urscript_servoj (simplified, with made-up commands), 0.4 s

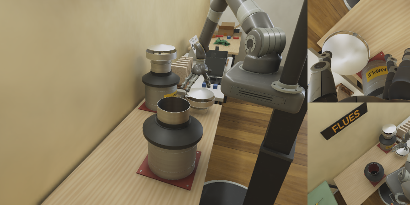R joints 44 53 4 102 -14 36 -109, 448 -334 219, -6 7 -100, 47 88 3, 152, tips 0 -93 176, 30 125 157, 0 91 178, -30 124 157. Torso joints 945. Camera -60 932 809, 51 -72 -47, -82 -58 0
servoj([0.7686, 0.9248, 0.0654, 1.7726, -0.2438, 0.6275, -1.8986])
rq_move(0)
set_thumb([0.000, -0.093, 0.176])
set_index([0.030, 0.125, 0.157])
set_middle([0.000, 0.091, 0.178])
set_ring([-0.030, 0.124, 0.157])
set_torso([0.945])

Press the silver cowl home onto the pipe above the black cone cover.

servoj([0.8618, 1.0236, 0.0910, 1.6492, -0.2543, 0.5666, -1.9689])
set_index([0.030, 0.125, 0.156])
set_middle([0.000, 0.090, 0.178])
